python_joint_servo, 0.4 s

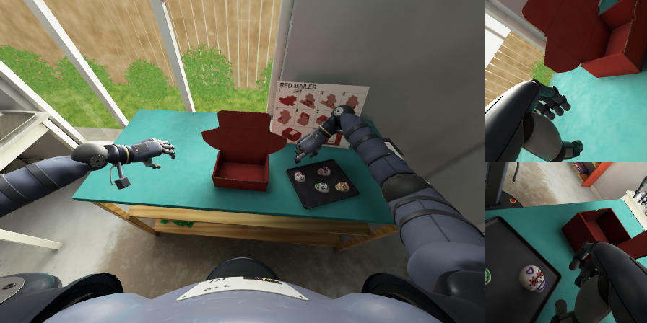R joints 53 35 -44 58 89 -99 -102, 557 -267 891, 2 1 -100, -43 90 0, 30, tips 16 16 108, 16 79 108, 6 44 74, -10 40 66, -22 39 60. L joints 37 79 -55 114 -97 27 154, 503 300 954, 31 -3 -95, -61 76 -22, 47, tips 15 -16 125, 21 -78 125, 4 -78 126, -13 -78 121, -27 -80 109. Torso joints 745. Base. Head 0 53. Camera 126 2 1448, 60 0 -80, 0 -100 0
right.servo_j([0.924, 0.604, -0.761, 1.021, 1.561, -1.726, -1.772])
right.gripper.move(0.030)
right.move_thumb(0.016, 0.016, 0.108)
right.move_index(0.016, 0.079, 0.108)
right.move_middle(0.006, 0.044, 0.074)
right.move_ring(-0.010, 0.040, 0.066)
right.move_little(-0.022, 0.039, 0.060)
left.servo_j([0.649, 1.378, -0.960, 1.990, -1.700, 0.472, 2.688])
left.gripper.move(0.047)
left.move_thumb(0.015, -0.016, 0.125)
left.move_index(0.021, -0.078, 0.125)
left.move_middle(0.004, -0.078, 0.126)
left.move_ring(-0.013, -0.078, 0.121)
left.move_little(-0.027, -0.080, 0.109)
torso.move(0.745)
base.move(0.000, 0.000, 0.000)
head.move(0.000, 0.921)

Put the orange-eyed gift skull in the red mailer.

right.servo_j([0.697, 0.674, -0.700, 1.173, 1.548, -1.494, -1.623])
right.gripper.move(0.031)
right.move_thumb(0.016, 0.015, 0.108)
right.move_little(-0.021, 0.039, 0.060)
left.servo_j([0.649, 1.376, -0.960, 1.987, -1.697, 0.472, 2.683])
left.move_thumb(0.015, -0.015, 0.125)
left.move_ring(-0.013, -0.078, 0.122)
